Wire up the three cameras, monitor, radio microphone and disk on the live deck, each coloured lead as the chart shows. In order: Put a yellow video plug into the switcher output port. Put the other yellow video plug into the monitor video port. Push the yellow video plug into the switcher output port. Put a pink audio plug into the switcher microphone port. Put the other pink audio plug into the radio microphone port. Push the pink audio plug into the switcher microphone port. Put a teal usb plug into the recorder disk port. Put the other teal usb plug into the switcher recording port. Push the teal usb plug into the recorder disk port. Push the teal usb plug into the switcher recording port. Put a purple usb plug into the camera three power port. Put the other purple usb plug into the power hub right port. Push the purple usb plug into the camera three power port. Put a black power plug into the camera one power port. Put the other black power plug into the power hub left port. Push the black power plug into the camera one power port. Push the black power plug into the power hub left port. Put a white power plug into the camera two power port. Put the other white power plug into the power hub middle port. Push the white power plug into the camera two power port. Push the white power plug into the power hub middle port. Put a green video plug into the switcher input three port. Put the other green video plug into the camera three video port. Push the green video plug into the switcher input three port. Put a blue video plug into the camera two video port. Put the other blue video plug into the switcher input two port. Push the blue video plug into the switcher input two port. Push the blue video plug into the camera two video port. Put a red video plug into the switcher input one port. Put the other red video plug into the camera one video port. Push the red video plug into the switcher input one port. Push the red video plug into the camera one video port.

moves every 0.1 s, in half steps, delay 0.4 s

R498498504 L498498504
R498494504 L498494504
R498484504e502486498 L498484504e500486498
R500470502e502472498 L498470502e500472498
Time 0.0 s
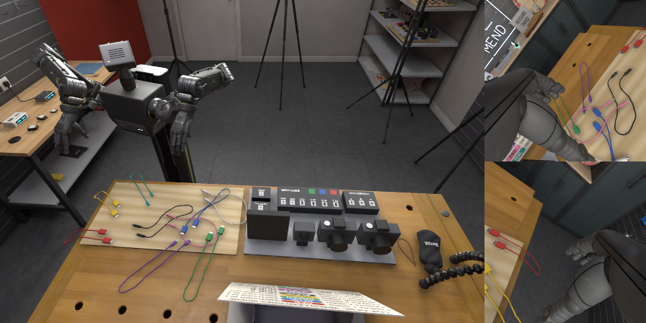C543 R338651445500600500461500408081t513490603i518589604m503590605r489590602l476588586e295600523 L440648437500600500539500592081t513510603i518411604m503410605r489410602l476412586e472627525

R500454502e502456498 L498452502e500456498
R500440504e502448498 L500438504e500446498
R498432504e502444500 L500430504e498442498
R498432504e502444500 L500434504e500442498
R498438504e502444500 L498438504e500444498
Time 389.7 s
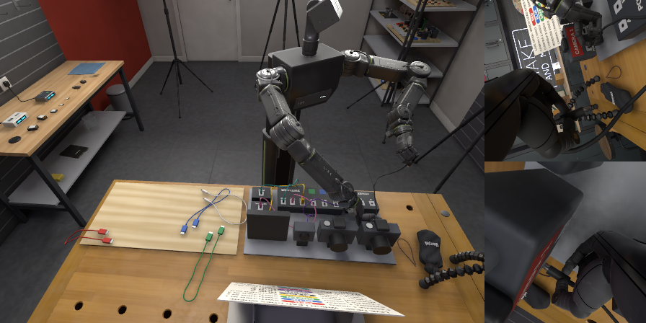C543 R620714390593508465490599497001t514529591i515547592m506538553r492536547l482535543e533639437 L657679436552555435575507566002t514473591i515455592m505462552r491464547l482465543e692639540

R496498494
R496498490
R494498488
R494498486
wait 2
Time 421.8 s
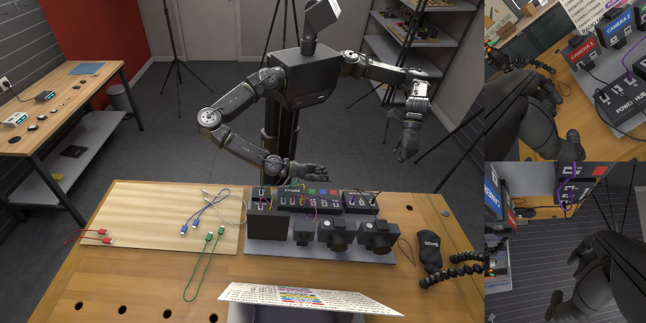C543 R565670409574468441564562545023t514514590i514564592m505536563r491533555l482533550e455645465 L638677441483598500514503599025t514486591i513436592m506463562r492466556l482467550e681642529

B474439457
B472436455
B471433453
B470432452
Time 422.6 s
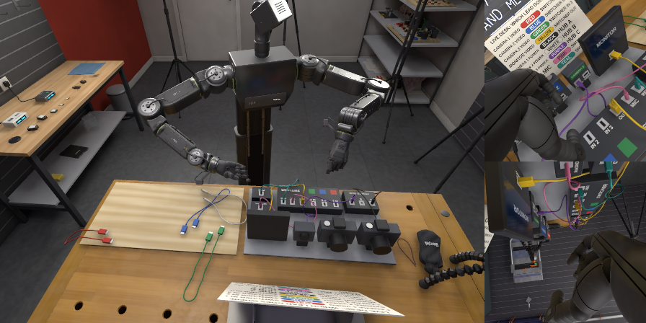C543 R483671414559468426572562530023t514514590i514564592m505536563r491533555l482533550e387645494 L562677429483599504536503593025t514486591i513435592m506463562r492466556l482467550e622642506

B476444461
B479449465
B481456469
B485463474
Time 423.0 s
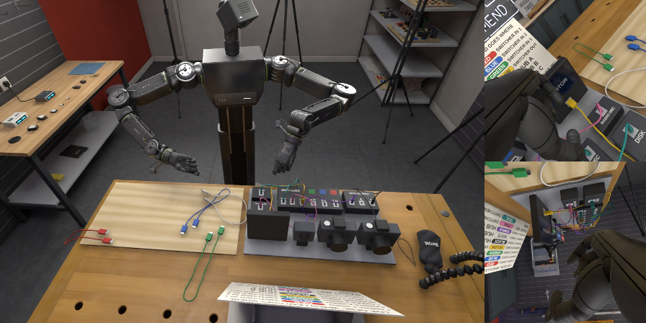C543 R441671424550467420575562522023t514514590i514564592m505536563r491533555l482533550e360645512 L522677430484599505546502589025t514486591i513436592m506463562r492466556l482467550e595642500

B488471480
B492479486
B495488492
hold
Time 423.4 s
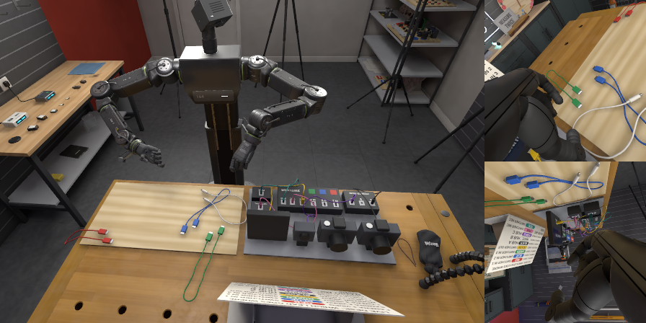C543 R402671438541467415577562513023t514514590i514564592m505536563r491533555l482533550e330645536 L483677436485599507556502583025t514486591i513436592m506463562r492466556l482467550e562642496

hold
hold
hold
hold
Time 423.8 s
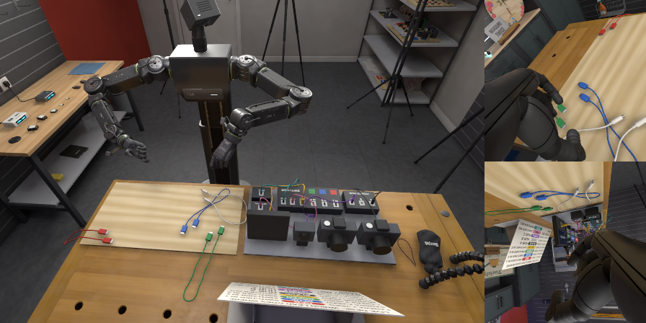C543 R391671444538467413578562511023t514514590i514564592m505536563r491533555l482533550e324645542 L471677438485599508559503581025t514486591i513436592m506463562r492466556l482467550e554642496

L488520506
L482548506500500498500
L472582506
L462606506500498498500
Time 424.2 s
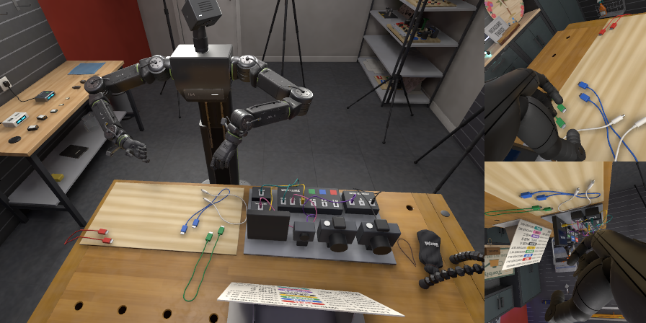C543 R391671443538468413578562511023t514514590i514564592m505536563r491533555l482533550e323645542 L472677438485599508559503581025t514486591i513436592m506463562r492466556l482467550e554642496

L454622508500498496500
L450630510
L448632510
L452630510498498498500e448562490
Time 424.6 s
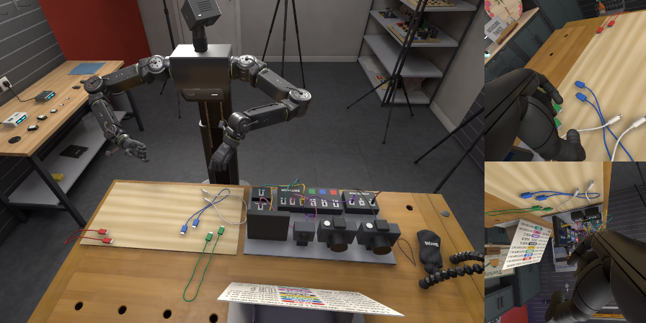C543 R391671444538467413578562510023t514514590i514564592m505536563r491533555l482533550e323645542 L469683438486599508559502581025t514486591i513435592m506463562r492466556l482467550e552645495

L458614510498498496500
L466592508
L478560506
hold
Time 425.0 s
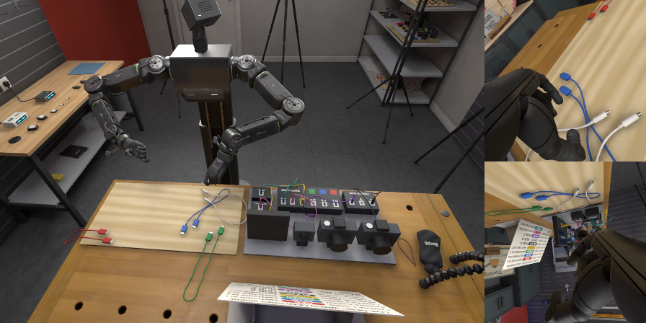C543 R391671444538467413578562511023t514514590i514564592m505536563r491533555l482533550e323645542 L462702439487599508558501581025t514486591i513435592m506463562r492466556l482467550e546654493

hold
hold
hold
hold
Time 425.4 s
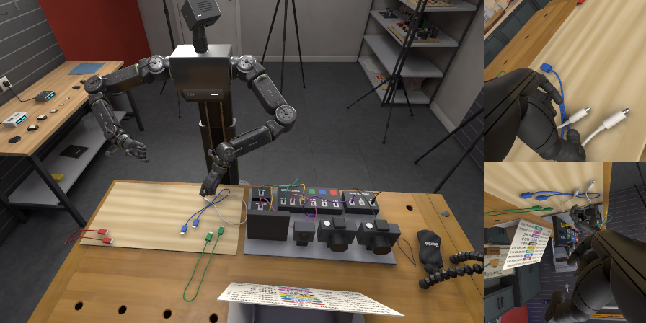C543 R391671444538467413578562511023t514514590i514564592m505536563r491533555l482533550e323645542 L456719440489599508558500582025t514486591i513435592m506463562r492466556l482467550e539663492

L492510498500502500500t500495500i500505500
L484522492500504500500
L480538488i500505500
L480546488500504500500i500505500
L486546492i500505500
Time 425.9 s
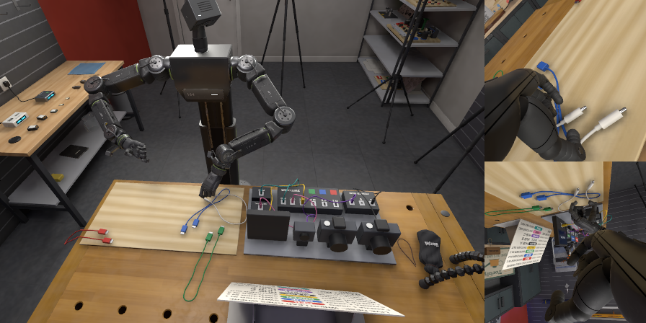C543 R391671444538467413578562511023t514514590i514564592m505536563r491533555l482533550e323645542 L455720440489599508558500582025t514486591i513435592m506463562r492466556l482467550e539663492

L494538496t501498500i501505500
L498524500t501497500i501505500
Lt501496500i501505500
Lt500496500i500505500
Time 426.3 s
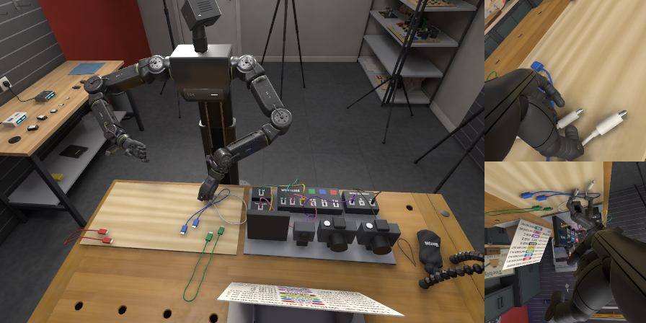C543 R391671444538467413578562511023t514514590i514564592m505536563r491533555l482533550e323645542 L452726438489599508559500580016t514481591i514442592m506463562r492466556l482467550e534666491

Lt500496500i500505500
Lt500496500i500505500
Lt500496500i501505500
Lt500496500i501505500
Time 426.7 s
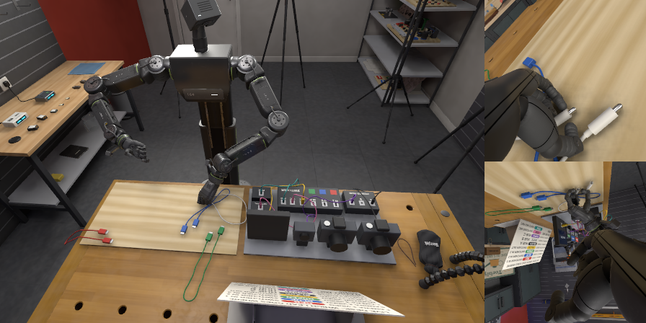C543 R391670444538467413578562510023t514514590i514564592m505536563r491533555l482533550e323645542 L452730437489599508560500580010t515478591i515449592m506463562r492466556l482467550e532667491

Lt500499499i500502499
Lt500496498i500504497m500500499r500500498l500500499
Lt500493497i501507496m500500497l500500498
L502502502r500500497
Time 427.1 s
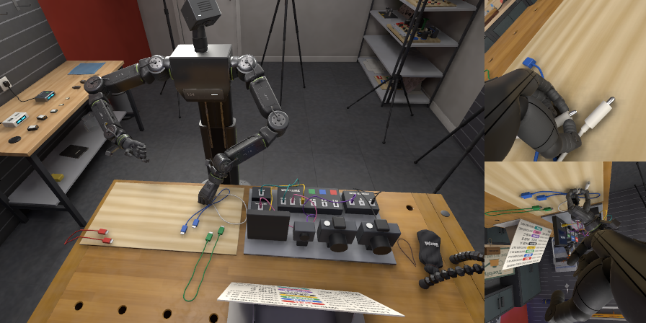C543 R391671444538467413578562511023t514514590i514564592m505536563r491533555l482533550e323645542 L451730437489599508560500580004t515474590i516454592m506463562r492466556l482467550e532667491

Lt501493498m500500497l501500498
Lm500500497r500500498l501500498
Li501507497r500500498
R512504502498500508500 L502486502t501490496i502510495m500500497r500500498l500500498
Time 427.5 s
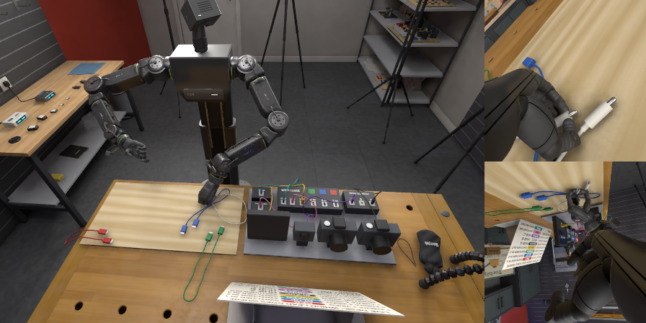C543 R391671444538467413578562511023t514514590i514564592m505536563r491533555l482533550e323645542 L451730437489599508560500580002t514473590i516455591m506463560r492466554l482467548e532667491

R530514500494502524500 L502458502t501488495i502511494r500500498
R556528500490502544500 L504428500506492510500t501487495i502512493m500500498r500500498l500500498
R578542501484504564500 L508404496518478524500t502487494m500500498r500500498
R594548501475504578500 L510404494530460540500i502512492m500500498r500499498l500499498e536476506
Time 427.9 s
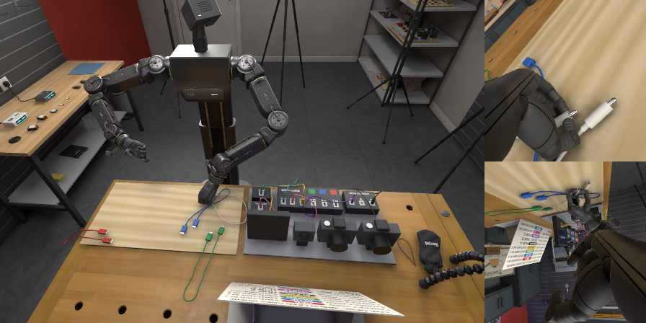C543 R391671444538467413578562510023t514514590i514564592m505536563r491533555l482533550e323645542 L451730437489599508560500580002t515473590i516455591m506463557r492466552l483467546e532667491

R602554501467502586500 L514420490538448552500
R604556499459500588500 L514440488544438560500
R604558499453500586500 L514454488546436564500
R602558499447498582500 L514458490547434566500m500499499r500499499l500499500
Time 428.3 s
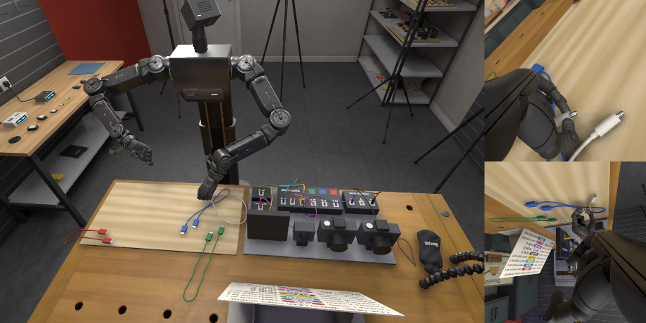C543 R400676443544472415561579505023t514514590i514564592m505536563r491533555l482533550e325644535 L452719437482598512554500584001t514473590i517455592m506463554r492467549l482467544e537664491

R602558501441496576500 L514460492547434566500
R600558501435494572500 L514460494547432566500
R600558499429494565500 L512462494547432566500
R602558497426494557500 L510462496545434566500
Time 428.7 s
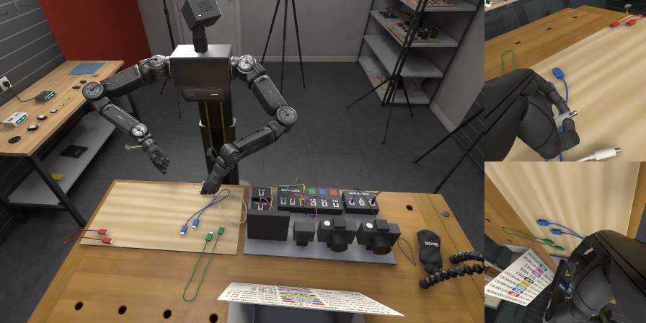C543 R416685443556476421519597484023t514514590i514564592m505536563r491533555l482533550e333645519 L452709435447582521526492596001t514473590i516455592m506463553r492466548l482466543e542665496

R606554491424492551500 L508464496546434564500
R602540485434492539500 L506466498542440560500
R594518477454494528500 L504470498538448552500
R570502477474498516500 L502478500528460538500e490534528
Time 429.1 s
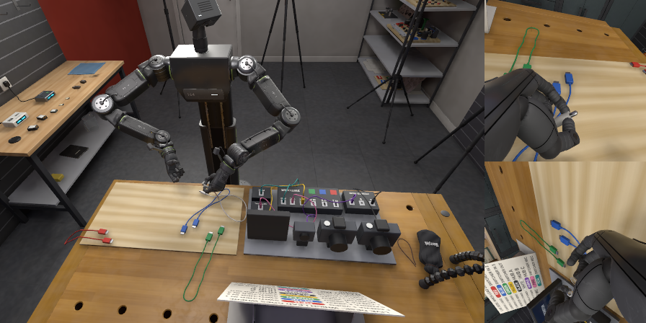C543 R432694443568473432484585451023t514514590i514564592m505536563r491533555l482533550e348656507 L453702433416552513496471595002t514473590i516455592m506462552r492465547l482465543e545671503

R542496482 L500486500516476524500
hold
hold
hold
